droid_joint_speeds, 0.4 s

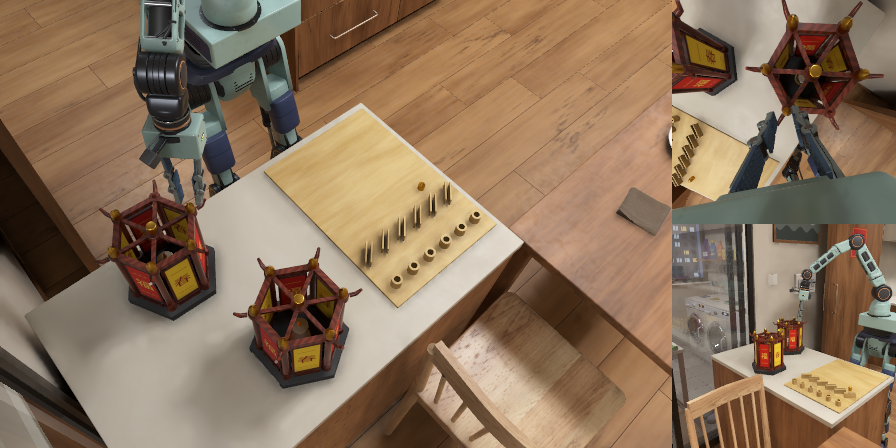R joints 47 27 3 102 -2 43 1, 402 -371 263, 10 -10 -99, -70 -71 0, 27. Torso joints 436. Base. Camera 1043 -599 1190, -37 37 -85, 66 75 4

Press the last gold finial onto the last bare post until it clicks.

[-0.40, -0.14, 0.00, 0.21, -0.06, -0.02, 0.45, 0.80, 0.000, 0.000, 0.000, 0.000]
